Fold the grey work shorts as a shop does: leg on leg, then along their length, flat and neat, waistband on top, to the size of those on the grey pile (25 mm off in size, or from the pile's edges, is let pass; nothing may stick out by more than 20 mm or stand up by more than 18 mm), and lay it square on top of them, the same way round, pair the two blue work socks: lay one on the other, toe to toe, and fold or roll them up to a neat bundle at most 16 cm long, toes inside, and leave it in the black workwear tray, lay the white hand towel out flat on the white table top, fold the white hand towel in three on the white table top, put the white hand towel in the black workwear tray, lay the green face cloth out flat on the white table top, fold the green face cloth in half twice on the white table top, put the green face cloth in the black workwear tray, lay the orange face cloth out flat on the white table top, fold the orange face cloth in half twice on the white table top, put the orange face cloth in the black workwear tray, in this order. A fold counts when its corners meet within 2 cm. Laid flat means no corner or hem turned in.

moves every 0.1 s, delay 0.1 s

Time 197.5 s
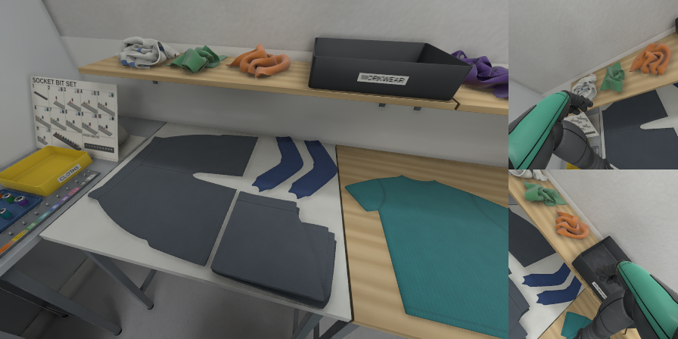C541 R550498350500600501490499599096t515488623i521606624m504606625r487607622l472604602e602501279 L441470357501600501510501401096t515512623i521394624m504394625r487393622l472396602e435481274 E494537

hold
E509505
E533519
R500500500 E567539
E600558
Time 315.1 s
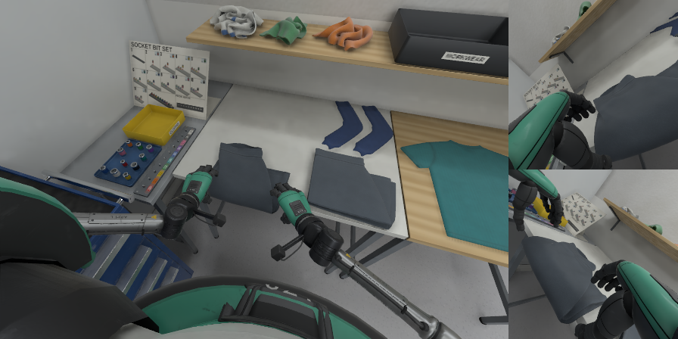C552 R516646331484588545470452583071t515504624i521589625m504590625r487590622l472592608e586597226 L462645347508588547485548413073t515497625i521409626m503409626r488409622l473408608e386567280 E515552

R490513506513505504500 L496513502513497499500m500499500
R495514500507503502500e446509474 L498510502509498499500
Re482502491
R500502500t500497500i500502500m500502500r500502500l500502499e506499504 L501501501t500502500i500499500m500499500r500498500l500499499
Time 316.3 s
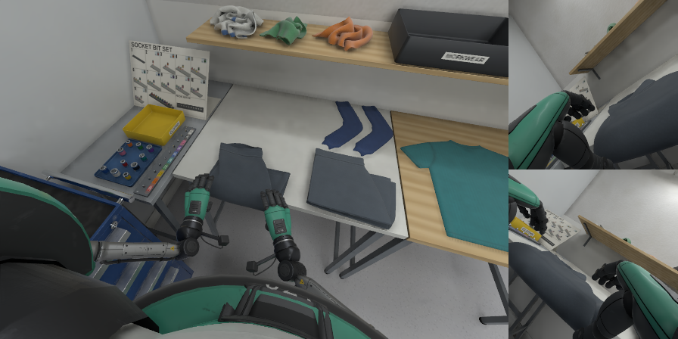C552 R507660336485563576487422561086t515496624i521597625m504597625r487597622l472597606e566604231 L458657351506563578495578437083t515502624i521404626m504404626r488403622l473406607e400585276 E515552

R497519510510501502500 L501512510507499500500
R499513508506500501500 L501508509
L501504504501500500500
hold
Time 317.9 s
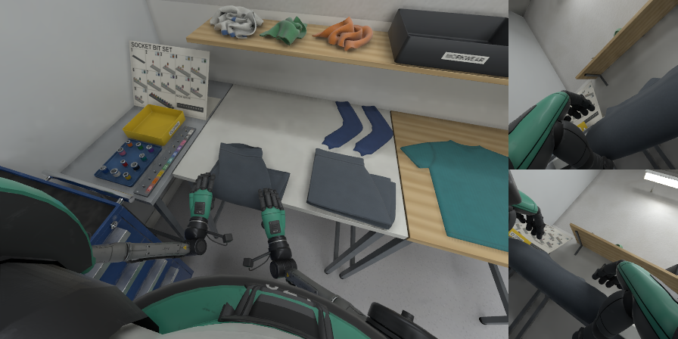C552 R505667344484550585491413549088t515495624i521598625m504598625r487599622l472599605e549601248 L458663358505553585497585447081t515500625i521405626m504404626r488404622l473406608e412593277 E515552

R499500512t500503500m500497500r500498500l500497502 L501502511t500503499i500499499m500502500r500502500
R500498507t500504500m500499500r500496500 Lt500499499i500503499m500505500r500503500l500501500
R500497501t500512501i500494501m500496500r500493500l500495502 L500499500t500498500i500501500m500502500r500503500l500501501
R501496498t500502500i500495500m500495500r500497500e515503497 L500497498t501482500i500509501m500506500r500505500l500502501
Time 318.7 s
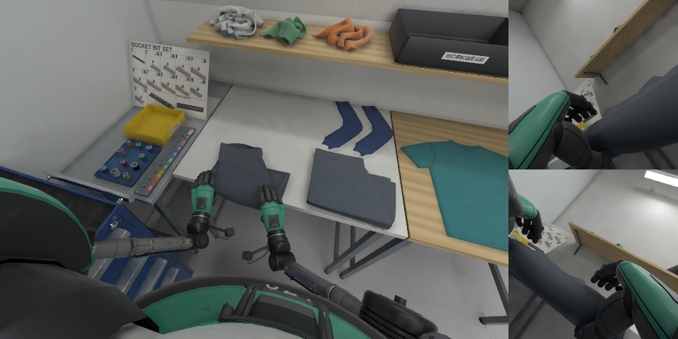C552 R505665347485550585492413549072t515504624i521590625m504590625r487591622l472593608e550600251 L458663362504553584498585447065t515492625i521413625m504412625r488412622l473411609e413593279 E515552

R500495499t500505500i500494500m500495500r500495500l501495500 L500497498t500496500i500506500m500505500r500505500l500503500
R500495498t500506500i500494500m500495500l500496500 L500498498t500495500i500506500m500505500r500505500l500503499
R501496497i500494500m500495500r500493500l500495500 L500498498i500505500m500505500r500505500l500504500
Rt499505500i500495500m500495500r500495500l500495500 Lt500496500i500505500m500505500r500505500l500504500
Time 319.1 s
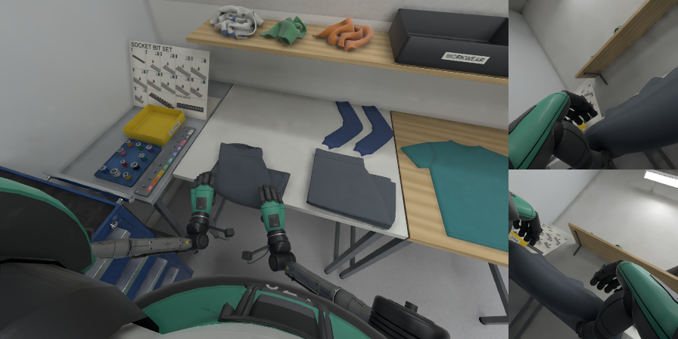C552 R505663347485550585492413549060t516509624i521583625m504584625r487585622l473584609e553601249 L458663361504553584498585447056t515489624i521419625m504418625r488418622l473416609e412592278 E515552

R500500498t499507500i500495500m500495500r500495500l500496500 L500499499t500496500i500505500m500505500r500505500l500505500
Rt499505500i500495500m500495500r500495500l500496500 L500500498t500496500i500505500m500505500r500504500e500499503
R500500498t500506500i500495500m500495500r500495500l500496500 Lt500493500i500505500m500505500r500505500l500504500
Ri500496500m500495500r500495500l500496500 L500500499t500495500i500504500m500505500r500504500l500504500
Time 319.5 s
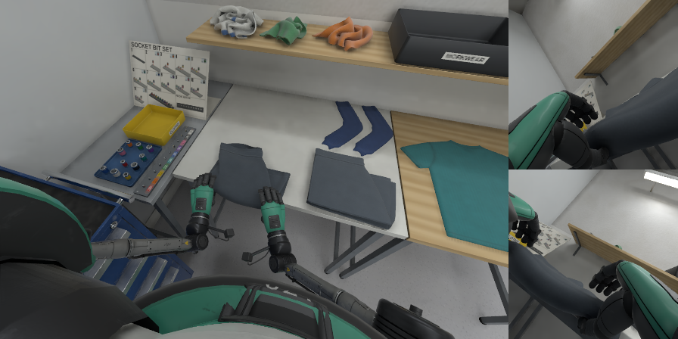C552 R505663346485550585492413549048t515515624i521577625m504578625r487579622l473578609e554601248 L458662360504553584498584447046t515486624i521425625m504424625r488424622l473422609e411592279 E515552

R500500498t500506500i500496500m500495500r500495500l500496500 L500500498t500493500i500505500m500505500r500505500l500505500
Rt500504500i500496500m500495500r500495500l500495500 L500500497t500495500i500504500m500505500r500504500l500504500
R500500498t500506500i500496500m500495500r500494500 Lt500493500i500505500m500505500r500505500l500505500
Ri500496500m500495500r500494500l500495500 L500501498i500504500m500504500r500505500l500505500
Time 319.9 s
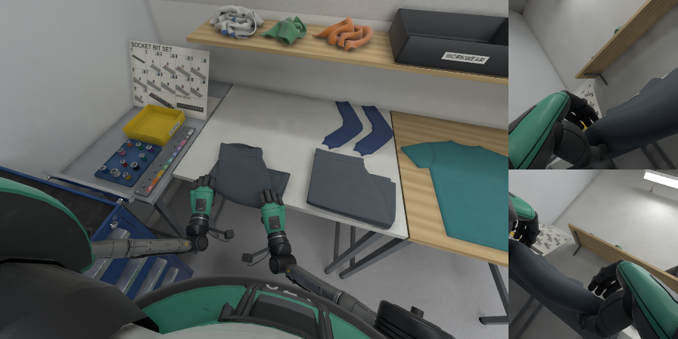C552 R505663345485550585492413549037t515520624i521571625m504572625r487573622l473573609e555601248 L458662360504553585498585447034t515480625i521431625m504430625r488430622l473428609e411592279 E515552

R500500498t499507500i500496500m500495500r500494500l500495500 Lt500494500i500505500m500505500r500505500l500505500
Rt499505500i500496500m500495500r500494500l500495500 L500500498t500494500i500505500m500505500r500504500l500505500
R500500498t500507500i500496500m500495500r500494500l500495500 L499500498t500494500i500505500m500505500r500505500l500505500
R500500498t500505500i500496500m500495500r500495500l500495500 L499500498t500493500i500505500m500505500r500504500l500505500
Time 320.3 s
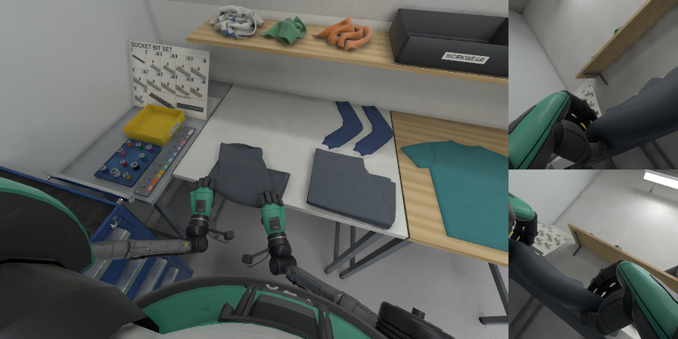C552 R505663344485550585492413549026t515525625i521566625m504566625r487565622l472567609e555601247 L458663359504553584498585447024t515475625i521436625m504436626r488436622l472433609e411592278 E515552

R500500498t500506500i500496500m500495500 Lt499493500
Rt500506500i500496500 L500500499t500490498i500505499m500503499r500504500l500504500
Rt500509498i500497499m500497499r500496500l500496500 Lt501477492i499512496m500507497r500507500l500507500
Rt502523492i500489496m500493497r500495500l500495500 Lt502471488i499516494m500510496r500507500
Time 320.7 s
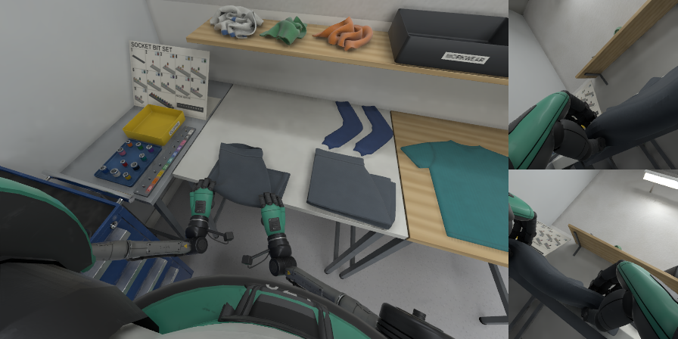C552 R505663344485550585492413549017t515530625i521563625m504561626r487560622l472562609e555602247 L458663358504553584498585447015t515470625i521440626m504439626r488440622l472439609e411592278 E515552

Rt503533485i499483494m501489496r500495500l500495500 Lt502477491i499513495m500508497
Rt503532484i499482494m501489496 Lt502478491i500514495m501507497
Rt503531484i499482493m501489496 Lt502475489i500516494m501508497
Rt503530484i499481492m500489495r500498499 Lt503470486i499518493m501509496l500501500
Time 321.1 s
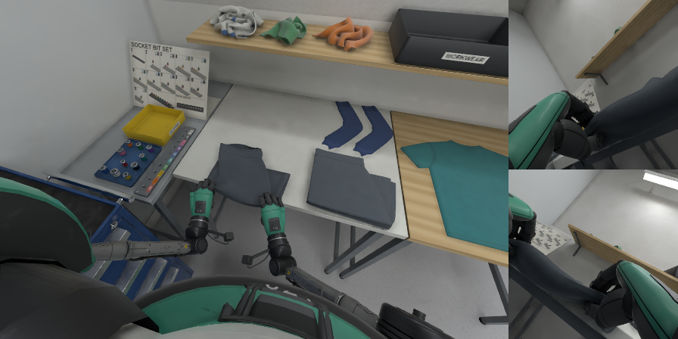C552 R505663344485550586492413549005t517540622i520559625m504559625r487556622l472557609e555602247 L458663358504553585498585447006t516463623i520441625m504442625r488445622l472445609e411592278 E515552

Rt503531483i499480492m500488495r500497499l500499500 Lt503467483i498521491m501511495r500503499
Rt503531483l500498500 Lt504466482i499522491l500501500
Lm500512495r500504499l500501500
Rt503531483i502479491m502488495r500497500
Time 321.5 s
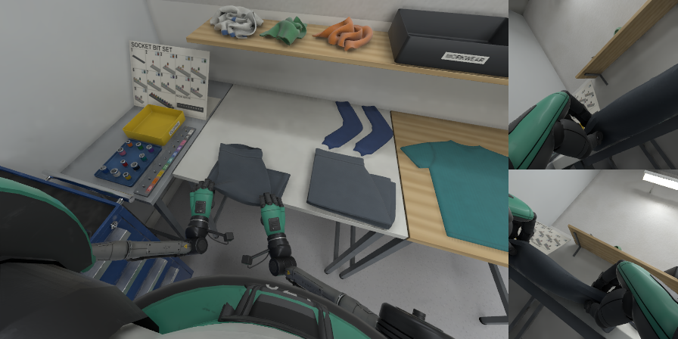C552 R505663344485549586492413549003t517541622i518560625m503558625r487555622l472556609e555602247 L458663358504553585498585447004t516461623i516441625m504443625r487446622l472446609e411592278 E515552

Ri502478491 Lt504467482i504523490l500501500
Rl500499500 Li504524490m501512495r500503499l500502500
Rm500487494
Rt501533482m499486494r501497499 Lt502466482
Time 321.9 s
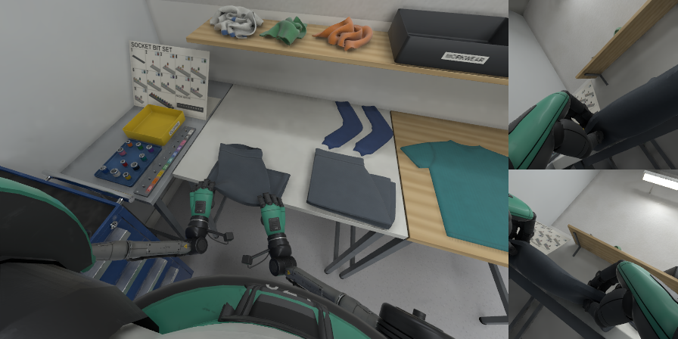C552 R505663344485549586492413549003t519540623i525559625m505559626r487555623l472554609e555602247 L458663358504553585497585447003t518461623i519441626m503444625r487448622l472447609e411592278 E515552

Li500525489r501503500
R500500500 L501498501
R500495502498500500500r500497499l500499500 L501494502498500500500m502512494l501501500
R501491503496500501500t501534481i494479491 L500489504497500501500t502465481
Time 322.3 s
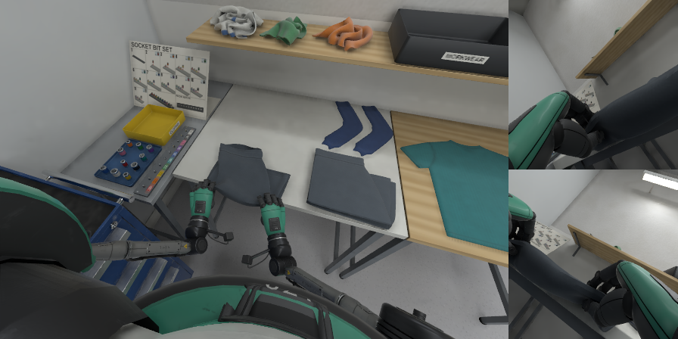C552 R505662344485549586492413549003t520540623i526558625m503557626r487554623l472554609e555602247 L458662358504553585497585447003t519461623i521441626m503444626r487449623l472448609e411592278 E515552

R502488503496500501500 L500487505497500501500r500502499
R502486504496500501500m502487494 L501485505497500501500
R502483506495499501500t500536481i491481492r500498499l500499500 L502483506495500501500
R503480507494499502500 L502481508493500502500
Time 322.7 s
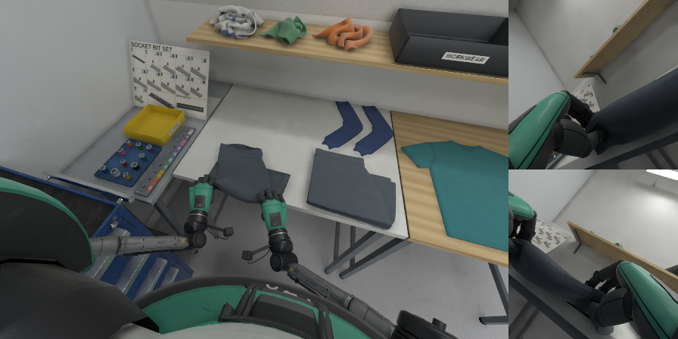C552 R506658345485554582493416554003t521539624i529556625m503556626r487552622l472553609e562602244 L458658360503557582496582443003t520460623i521441626m504445626r487450622l473449609e406588279 E515552

R503480508493500502500 L502480508493500502500
R503480508493500502500t499536480i490480491m500487494r501498500 L502480508493500502500
R503480508494500502500 L502480508493500502500
R503480508494500502500m500486494 L502480508493500502500
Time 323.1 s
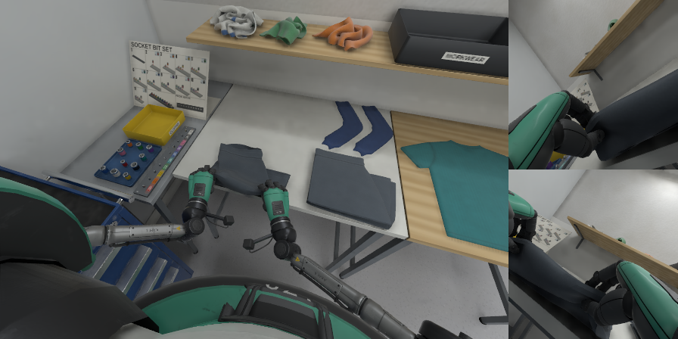C552 R507650348483562576495422562003t522539624i530557625m505556626r487551622l472552609e568602240 L459650363501566575494575434002t520460623i521441626m504445626r487450622l473449609e399582280 E515552

R502480508493500503500t499537480l501499500 L502480509493500502500
R503479509493500503500r500498499 L503480509493500502500
R503479510494500502500t500538479 L503479510493500502500
R504479511494500501500 L503479511494501502500e493485509
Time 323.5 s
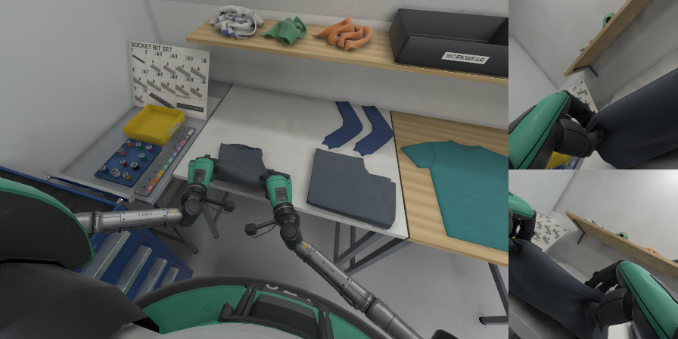C552 R508642352480569570498429570003t521538624i530556625m505556626r488551622l473551609e569602237 L460641366499573568492568427002t520460623i521441626m504445625r487450622l473449609e395577282 E515552

R504478512494500502500m500486493 L503478512494501502500i498525489
R504478512494500502500 L503478512494500502500
R504478511494500502500 L503478512494499501500
R504479511494500502500 L503479511494500501500i497525489r500502499
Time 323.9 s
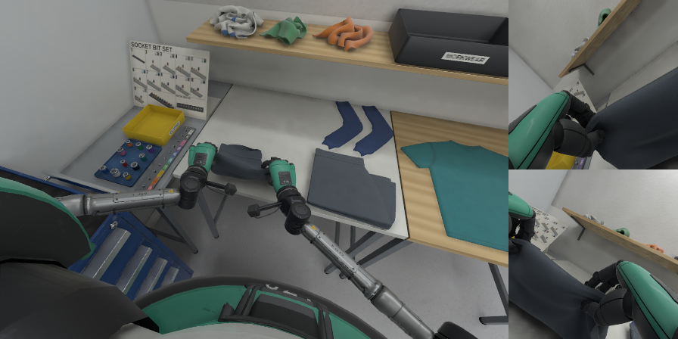C552 R509633357479575563500435576003t521538624i530556625m505556626r487550622l473551609e572600241 L462632371497579561489560421002t520461623i522442626m504445625r487450622l473449609e393571286 E515552

R503479511494500502500 L504478511494500502500
R503478511494500502500 L503478512494500502500
R504479511493500501500 L503478512494500502500m501512494l500501500
R504479511494499501500 L503478511494500502500
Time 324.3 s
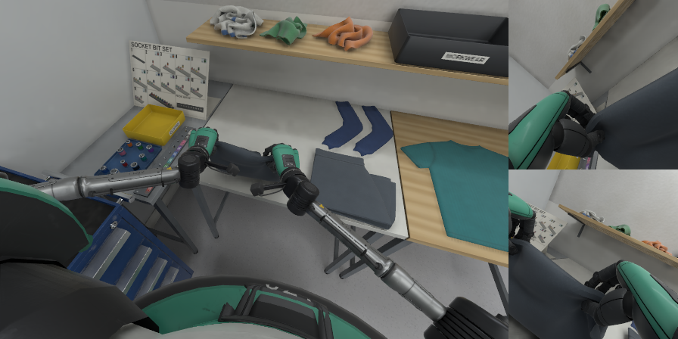C552 R511624361476579556502443582003t520537624i530555625m505556626r487550622l473551609e577596249 L463623376495584553488552416002t520461623i521442627m504446625r487450622l473449609e392567289 E515552

R504479511495499501500 L504479511495500501500
R504479511496500502500 L504479511496500501500
R504479511496500501500 L503480511496500501500
R504480512496500501500 L503480511496500501500
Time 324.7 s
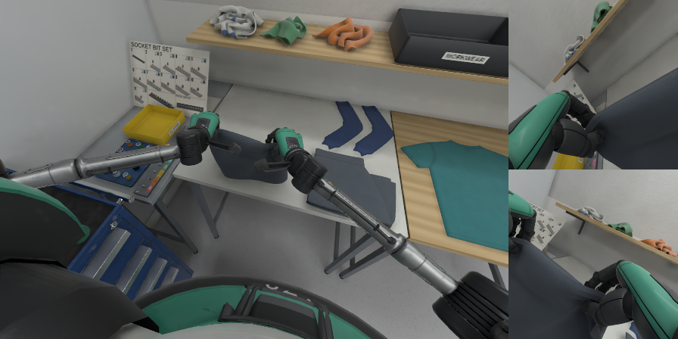C552 R512615366474583550503449586003t520538624i530555625m505555626r487550622l473551609e581590257 L465614381493588547487545412002t520461624i521442626m505446625r487451622l473450609e393565293 E515552

R504480512496500501500 L503479512496500501500e504491511
R504480511496500501500 L503479512496500501500
R503479511496500501500 L503479511496500502500
R503479511496500501500 L504480511496500502500
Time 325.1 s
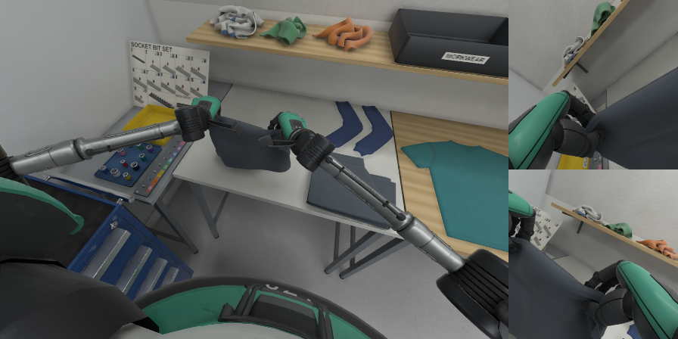C552 R514607371473585544504455589003t520537624i530555625m505555626r487550622l473551609e582585263 L466606386491591541486540409002t520461624i521442626m505446625r487451622l473450609e395561297 E515552

R504479511496500502500e503484515 L504479511496500501500
R504480511496500501500e503484514 L503480511496500501500
R503481510497500501500e501487512 L503481510
R503482508t501539479 L503482508498500500500
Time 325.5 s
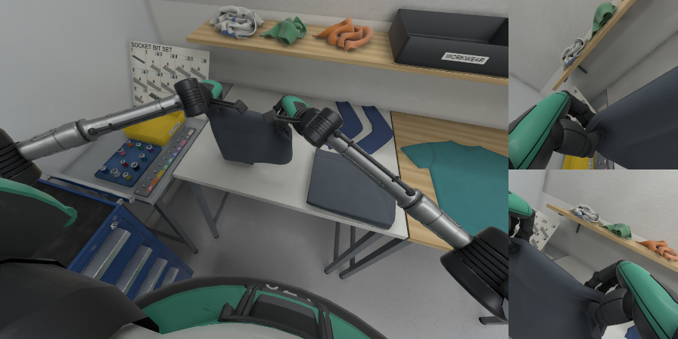C552 R515598376472588539505461592003t520537624i529555625m505555626r487550622l473551609e583579270 L467598390489593535485534407002t520461624i521442626m505446625r487451622l473450609e398560301 E515552

R503482508499500500500 L502482508
R503482508498500500500 L502481508499500500500
R503481508498500501500 L502482508498500501500
R503482508 L502482508
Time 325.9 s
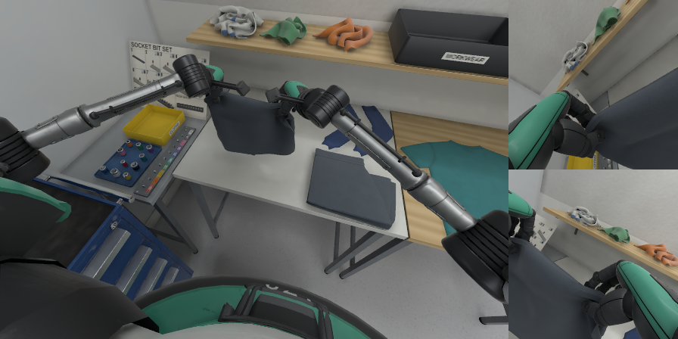C552 R516591380471588537505463593003t520537624i529555625m505555626r487550622l473551609e583574274 L469590394489594533485531406002t520461624i521442626m505446625r487451622l473450609e401558304 E515552

R503482508499500500500 L503481508499500500500
R502484507498500500500 L502484507498500500500
R501491503 L501490504
hold
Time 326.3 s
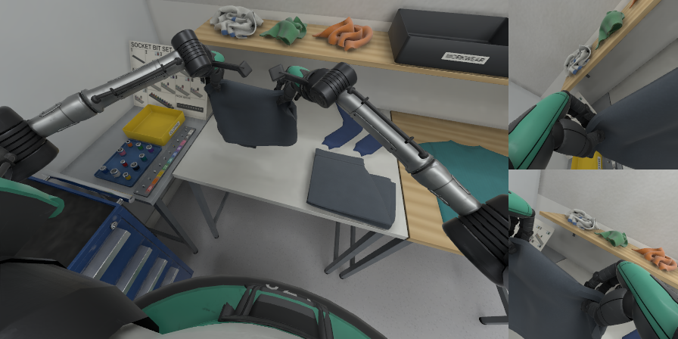C552 R517584383470589535505465594003t520537624i529555625m505555626r487550622l473551609e582570278 L470583397488594531484529405002t520461624i521442626m505446625r487451622l473450609e404556308 E515552

R500499499
hold
hold
hold
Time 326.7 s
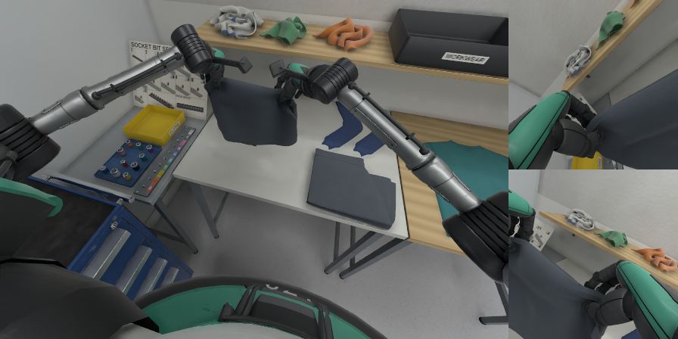C552 R517583383470589534506466594003t520537624i529555625m505555626r487550622l473551609e582570278 L470582398488595530484528405002t520461624i521442626m505446625r487451622l473450609e404556308 E515552

L500499499
hold
hold
hold
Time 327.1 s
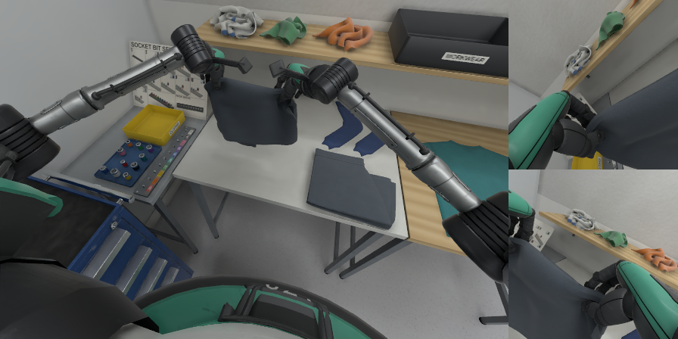C552 R517583383470589534506466594003t520537624i529555625m505555626r487550622l473551609e582570278 L470582397488595530484528405002t520461624i521442626m505446625r487451622l473450609e404556308 E515552

hold
B500499500
R501498500 B500492499
B502480498
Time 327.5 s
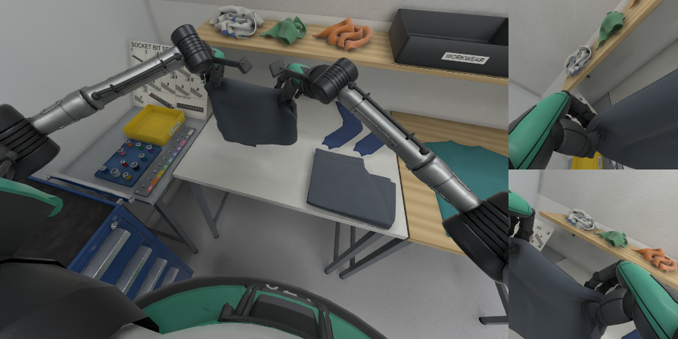C552 R517583383470589534506466594003t520537624i529555625m505555626r487550622l473551609e582570278 L470582397488595530484528405002t520461624i521442626m505446625r487451622l473450609e404556308 E515552

B504467498
B505457497
B506449495
B506443495
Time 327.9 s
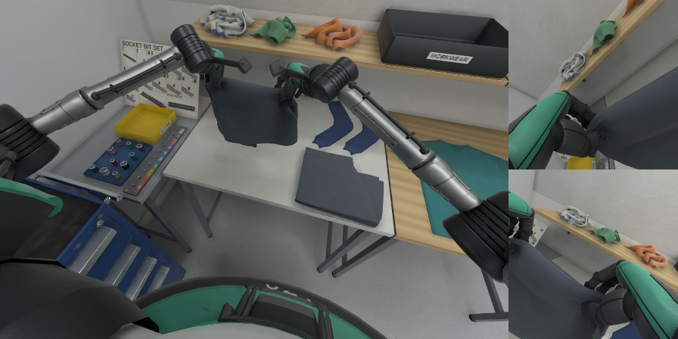C552 R518583383471589534505466594003t520537624i529555625m505555626r487550622l473551609e583570278 L470582397489595530485528405002t520461624i521442626m505446625r487451622l473450609e405556308 E515552

B506441495
B507442495
B507445496
R499500500 B505451496
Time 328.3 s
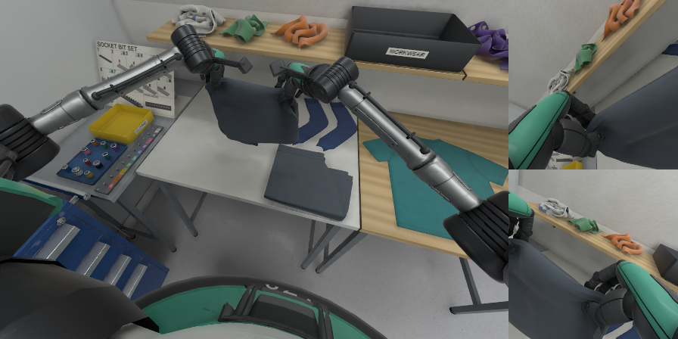C552 R517583384470589534506466594003t520537624i529555625m505555626r487550622l473551609e581570278 L470582398488595530484528405002t520461624i521442626m505446625r487451622l473450609e404556308 E515552

B504460496
B503471498
B502484499
hold
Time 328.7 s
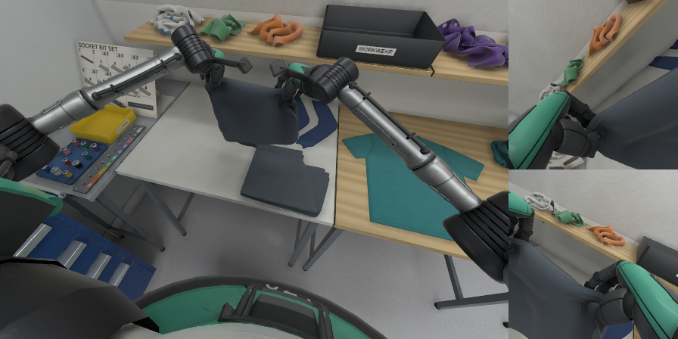C552 R517583384470589534506466594003t520537624i529555625m505555626r487550622l473551609e580570278 L469582398487594530484528405002t520461624i521442626m505446625r487451622l473450609e402556308 E515552

hold
hold
hold
hold
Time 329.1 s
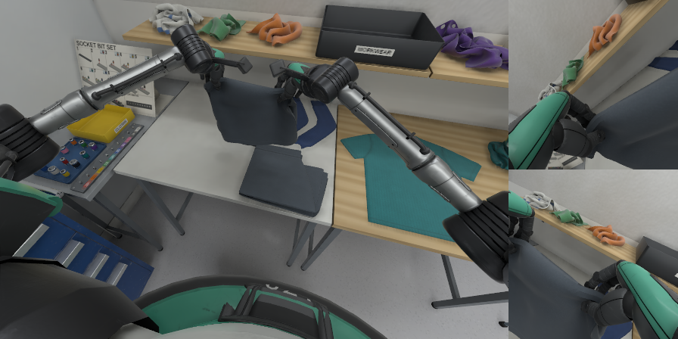C552 R518583383471589534505466594003t520537624i529555625m505555626r487550622l473551609e583570278 L470582397488595530485528405002t520461624i521442626m505446625r487451622l473450609e405556308 E515552

hold
R500499499
hold
hold
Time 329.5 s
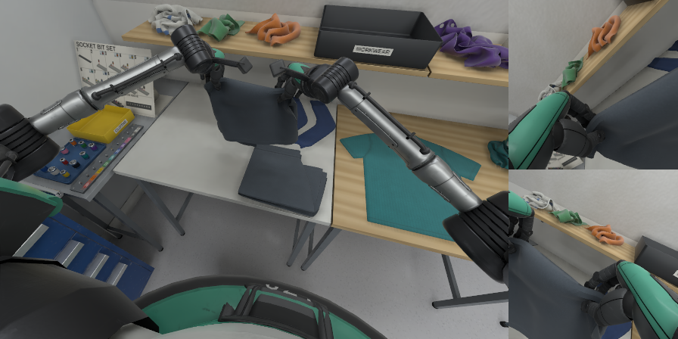C552 R517583383470589534506466594003t520537624i529555625m505555626r487550622l473551609e581570278 L470582397488595530484528405002t520461624i521442626m505446625r487451622l473450609e403556308 E515552

hold
hold
E490497
E469491
